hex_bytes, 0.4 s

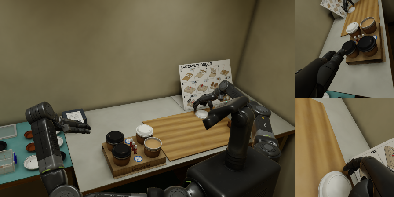R 419 894 1377, 0 100 0, -93 0 36, 86, tips 15 -4 125, 24 97 125, 6 97 125, -10 41 66, -22 39 59. L -258 713 799, 0 100 0, -53 0 -85, 30, tips 56 -104 75, 26 -143 96, 4 -153 102, -18 -145 97, -40 -123 85. Base. Camera 933, 4 51 86, 100 -7 0

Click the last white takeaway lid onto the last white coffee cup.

8047FE83D8008008002018008198008017DE8018007E0800800800800800800800800800800800800800B20800800800800800800800800800800800800800800800800800800
